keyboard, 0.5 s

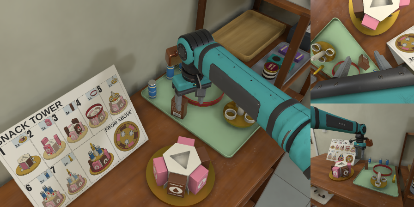R 105 747 664, 0 100 -1, -93 -1 -37, 69. Camera 918, -1 75 66, 100 1 0

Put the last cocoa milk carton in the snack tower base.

> a17 f22 w72 e42
